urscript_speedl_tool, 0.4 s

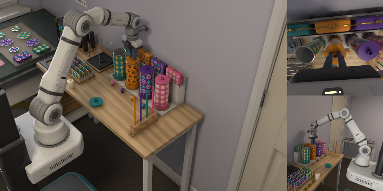R -55 1150 1633, 1 100 2, 68 1 -74, 17. Base. Camera 1359, 0 66 75, 100 0 0

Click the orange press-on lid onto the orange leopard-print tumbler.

speedl(in_tool([0.001, 0.000, 0.006, 0.00, 0.00, 0.00]), a=5)
rq_move(255)
set_base([0.000, 0.000, 0.000])
